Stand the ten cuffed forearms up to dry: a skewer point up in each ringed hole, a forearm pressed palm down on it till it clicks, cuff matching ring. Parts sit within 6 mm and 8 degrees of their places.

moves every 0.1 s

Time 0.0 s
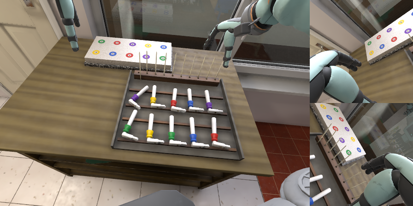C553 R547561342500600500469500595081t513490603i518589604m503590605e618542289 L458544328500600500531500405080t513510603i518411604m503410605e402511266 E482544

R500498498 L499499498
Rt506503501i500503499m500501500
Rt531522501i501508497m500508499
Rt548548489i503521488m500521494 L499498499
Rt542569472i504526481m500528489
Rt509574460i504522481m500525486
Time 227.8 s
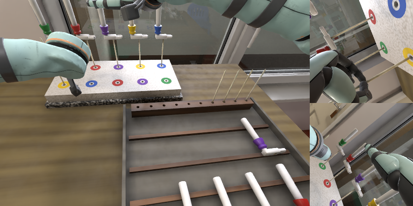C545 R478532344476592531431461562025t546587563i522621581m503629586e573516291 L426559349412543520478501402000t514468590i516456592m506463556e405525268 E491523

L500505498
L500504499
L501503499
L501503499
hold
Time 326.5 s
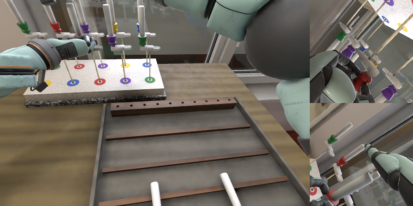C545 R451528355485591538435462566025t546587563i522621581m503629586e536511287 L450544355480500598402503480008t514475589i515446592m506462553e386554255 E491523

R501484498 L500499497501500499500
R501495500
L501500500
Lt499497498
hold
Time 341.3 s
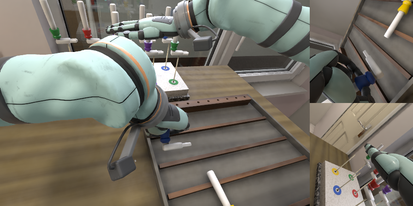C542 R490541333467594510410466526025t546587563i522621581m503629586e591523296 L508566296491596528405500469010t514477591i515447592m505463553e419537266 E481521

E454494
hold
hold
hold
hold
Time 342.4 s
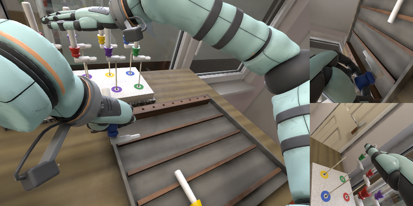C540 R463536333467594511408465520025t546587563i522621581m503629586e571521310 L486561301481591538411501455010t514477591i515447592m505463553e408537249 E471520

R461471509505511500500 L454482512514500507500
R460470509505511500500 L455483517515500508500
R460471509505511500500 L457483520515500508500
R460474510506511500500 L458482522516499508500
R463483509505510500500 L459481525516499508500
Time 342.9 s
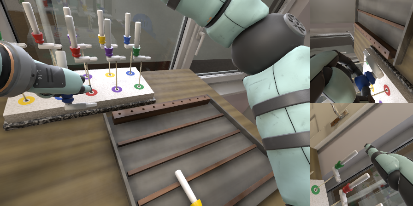C540 R443523339471593524413464534025t546587563i522621581m503629586e546511307 L463552311471575560411501455010t514477591i515447592m505463553e396539239 E471520

R468493507504509500500 L461480527516500509500t501494496
R481506505504507501500e475499494 L464478528516500509500
R493514502503505501500 L467476529517500508500
R500509500 L471474530517500508500
R501502499 L474472531517499509500
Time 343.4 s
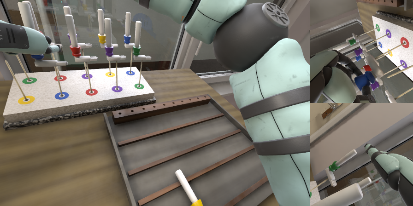C540 R434525342474592531417463542025t546587563i522621581m503629586e536509304 L443539328461548579410500456010t515477591i515447592m505463553e393543235 E471520

R501499499501500500500 L479474530516499508500
L484480527514500507500
Rt499500500 L492496518510500505500
Rt501500500 L499511508506500503500
Rt501500500 L502510501503500501500
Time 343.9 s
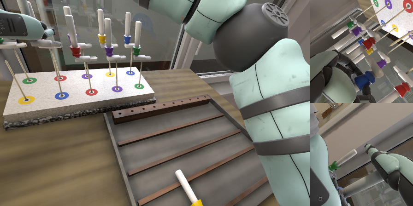C540 R434525342474591532417462542025t547587563i522621581m503629586e536510304 L435535341457525586411500455009t515477590i515447592m505463553e395547237 E471520

L502503499502500500500
hold
hold
hold
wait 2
R502498499 L502498500
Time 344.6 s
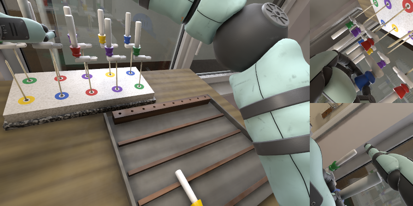C540 R434525342474591532417462542025t547587563i522621581m503629586e536510304 L435535341457524587411500455009t515477590i515447592m505463553e395549237 E471520

hold
hold
hold
R500507499 L502502498500498500500
R500516499 L503507498500497500500
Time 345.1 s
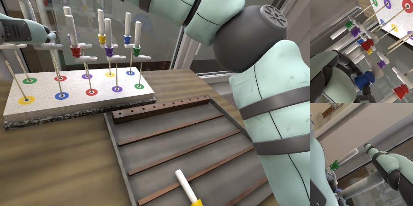C540 R434528342474591532417462542025t547587563i522621581m503629586e536510305 L435536341455524586411500454009t515477590i515447592m505463553e395549238 E471520

R500522500 L504514498500496500500
R500525500 L504518498501496500500
R500521500 L503515499
R499515500 L502508499
R499510499 L501505498
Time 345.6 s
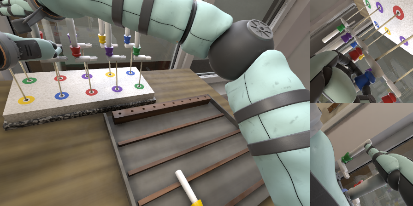C540 R433539342474591532417462542025t547587563i522621581m503629586e537515307 L436544341452524584413501450010t515477591i515447592m505463553e396556238 E471520

R500510499 L500504499
R498511501 L498501500
R497514503 L497499502
R496516505 L496499503
R496518507 L496499503
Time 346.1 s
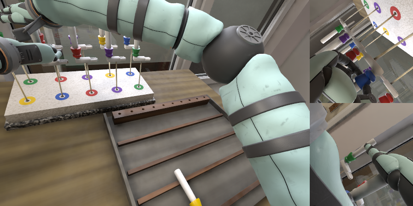C539 R431542344474591531417462542025t547587563i522621581m503629586e535518309 L435546342452523584413501450009t516477590i515446592m505463553e395558239 E471520

R498519507500500500500
L498499503
Lt498495497i502510495
hold
R500516506
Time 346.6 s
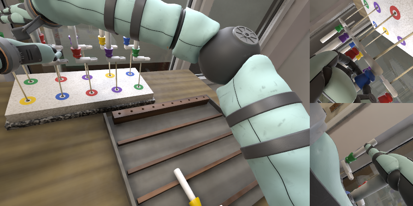C539 R430542344475592531417463542025t547587563i522621581m503629586e533518309 L434546343452524584413501450009t516476590i516446592m505463553e395558240 E471520

R502507504e503500501 L498498503499500500500
R504495501 L498498502
R508484498 L499499500500500499500
R511473494 L499499497
R509468494 L500499494501500499500
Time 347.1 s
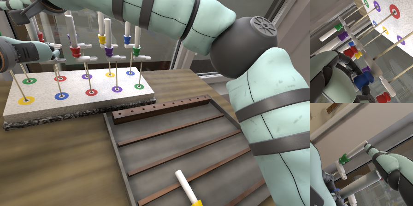C540 R434534342474591531417463542025t547587563i522621581m503629586e537514307 L434546342452525584413502450009t514476590i516447592m505463553e395557237 E471520

R504472495 L500500494501500499500
R501484498
hold
L500500500500500500500
hold
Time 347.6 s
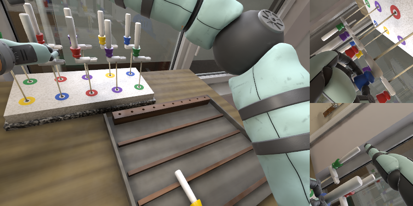C539 R435529342474591531417462542025t547587563i522621581m503629586e537511306 L434546341452524585413504450009t514476590i516447592m505463553e394558237 E471520

R501499499 L501500499500499500500
L501500499499495499500
L500500500498492498500
L500500500499494499500
hold
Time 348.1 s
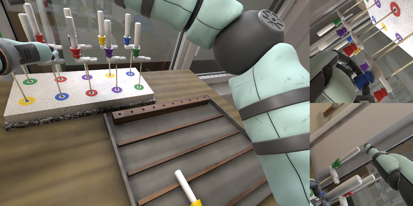C539 R435529342474591532417462542025t547587563i522621581m503629586e537511306 L433547341446526580418505443009t514476590i516447592m505463553e396559239 E471520

hold
hold
R510497492498498500500 L500499500t500498499i500505498
R521494484496496499500 Lt499500500i500501500
R530491478495494498500 Lt500501500i500499500
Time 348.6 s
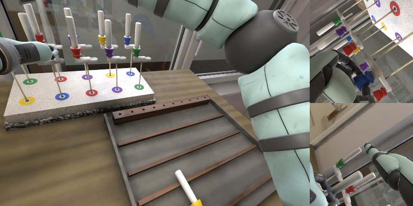C539 R440528337474593527415464539025t547587563i522621581m503629586e542511306 L433547341446526580418505443010t514477591i515445592m505463553e397559239 E471520

R535489473493493497500 L500499499t500502500i500499500
R537489471493493497500e533493499 L499499498t500502499i500498499
R537489471493492497500 L499498496t500503499i500498499
R534489473493492497500 L504498492t499506500i499494499m500501503
R530491477493494497500 L509499488t500504500i499495500m500500505
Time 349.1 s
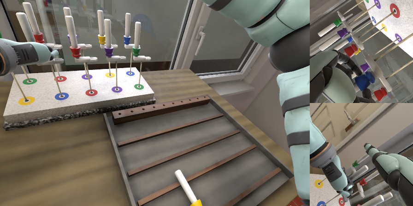C539 R459523322475596513409473531025t547587563i522621581m503629586e561507306 L434546339446526580418505443018t513482590i515440591m505463555e396559238 E471520

R524493481494495498500 L512499483t500501500i499497500m500500505
R517494485496496498500 L515499478499500500500t500499500m500500505
R509496491 L525502474493501496500m500500504
L536506473487502492500m500500503
R501499499 L544508477485502492500m500500502
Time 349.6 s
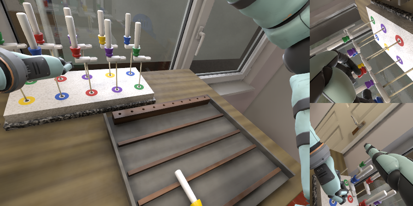C539 R465521317477597507407476528025t547587563i522621581m503629586e567507305 L448549326450540577417504444018t513482590i514439591m505463562e397559239 E471520

L548511482484502492500
L550512486484502491500
L550512487485501491500
L549511488486501492500
L549511488486502492500
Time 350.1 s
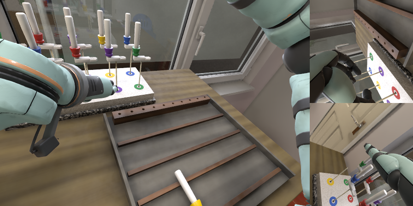C539 R465521317477597507407476528025t547587563i522621581m503629586e567507305 L473556319459565564416501445018t513482590i514439591m505463562e410554251 E471520

L549511488485502492500
L549511487486502492500
L549510486487502492500
L548510484487502491500
L547509482487502491500
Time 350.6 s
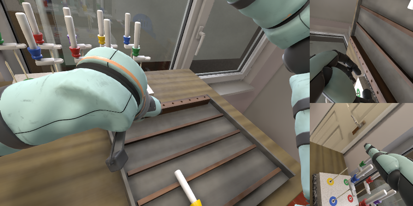C539 R465521317477597507407476528025t547587563i522621581m503629586e567507305 L503565311474587543414500448018t513482590i514439591m505463562e428551260 E471520

L546508479487502492500
L544507475487502493500
L543506472488502493500
L540504468488502492500
L536503464488502492500
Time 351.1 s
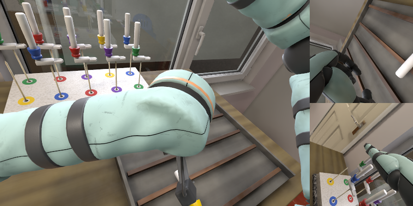C540 R465521317477597507407476528025t547587563i522621581m503629586e567507305 L527569295487597521413499451018t513482590i514439591m505463562e443550264 E471520

L532503459488501493500e518507501
L528504457489501493500
L521507460490502494500
L515510465491501495500
L508515477493501496500
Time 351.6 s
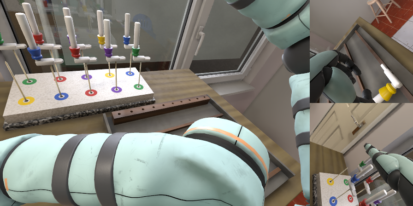C539 R465521318477597507407476528025t547587563i522621581m503629586e567507305 L540574274498600502412499453018t513482590i514439591m505463562e451553264 E471520

L503518489496501498500
L501511496
hold
hold
R500498498 L499498499
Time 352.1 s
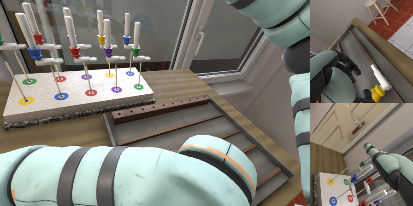C539 R465521318477597507407476528025t547587563i522621581m503629586e567507305 L541579273499600500411499454018t513482590i514439591m505463562e451557264 E471520

hold
hold
R499498498 L499498499
R498498498 L498498499
hold
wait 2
